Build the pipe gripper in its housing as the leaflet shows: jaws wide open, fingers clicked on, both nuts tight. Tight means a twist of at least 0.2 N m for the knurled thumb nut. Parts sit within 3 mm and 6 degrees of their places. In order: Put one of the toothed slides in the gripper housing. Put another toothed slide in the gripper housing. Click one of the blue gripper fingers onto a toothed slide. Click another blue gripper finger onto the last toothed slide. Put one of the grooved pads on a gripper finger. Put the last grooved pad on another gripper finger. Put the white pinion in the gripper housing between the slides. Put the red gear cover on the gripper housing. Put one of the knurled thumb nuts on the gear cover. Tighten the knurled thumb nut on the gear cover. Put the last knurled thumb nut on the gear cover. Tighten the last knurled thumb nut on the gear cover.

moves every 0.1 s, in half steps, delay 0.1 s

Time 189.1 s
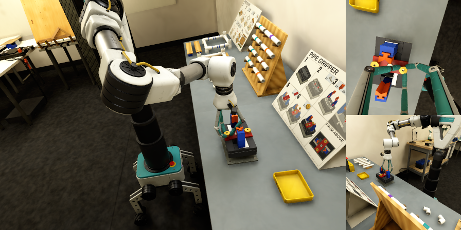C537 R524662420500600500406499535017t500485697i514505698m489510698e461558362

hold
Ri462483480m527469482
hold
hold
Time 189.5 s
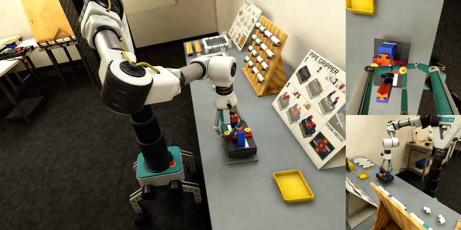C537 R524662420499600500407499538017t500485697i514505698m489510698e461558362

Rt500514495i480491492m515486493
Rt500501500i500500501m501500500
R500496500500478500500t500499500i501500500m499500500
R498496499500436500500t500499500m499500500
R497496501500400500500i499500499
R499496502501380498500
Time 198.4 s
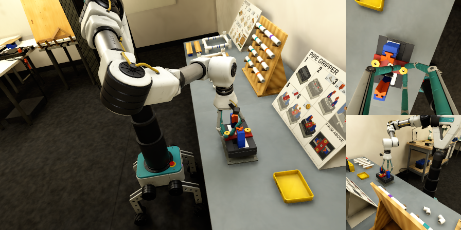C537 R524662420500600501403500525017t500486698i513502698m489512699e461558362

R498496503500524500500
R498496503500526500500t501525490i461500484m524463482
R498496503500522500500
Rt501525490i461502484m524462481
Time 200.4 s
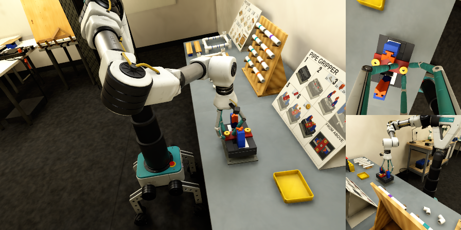C537 R524661420500600500403499523036t500476699i522512699m480513699e461558362

R497458501500486500500
R497432501500476500500
R499404502500468500500t500494500i505503500m495503500
R498386503500466500500t500489500i510506500m490506500
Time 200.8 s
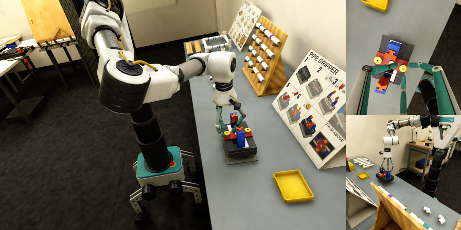C537 R524652420500600500401500511038t500474699i522512700m478513699e459554360

R498378503500472500500t500489500m490506500
R496380502
R497398501m498501500
R496424502
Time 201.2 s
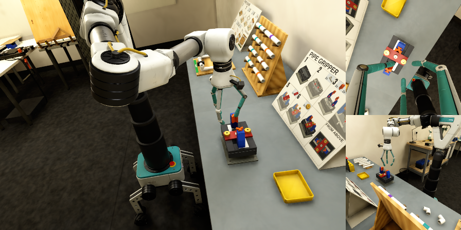C537 R524632420501600500400501499060t500464699i531518700m469518699e457548359

R498454503
R499474502
hold
hold
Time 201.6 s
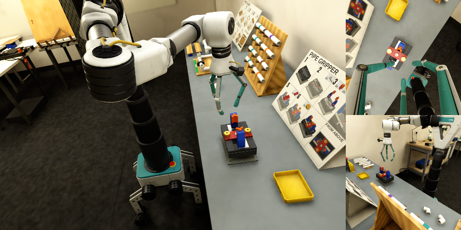C537 R524626420500600500400500499060t500464699i531518700m469518699e457546358

hold
hold
R498498503
hold
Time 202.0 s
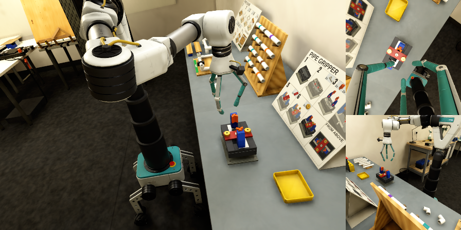C537 R524626420500600500400500499060t500464699i531518700m469518699e457546358

hold
hold
hold
hold
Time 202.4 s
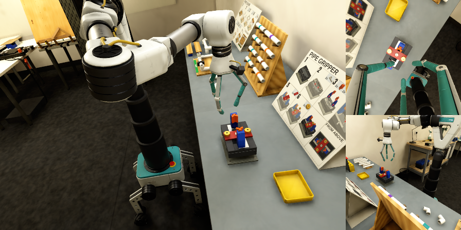C537 R524626420500600500400500499060t500464699i531518700m469518699e457546358

done
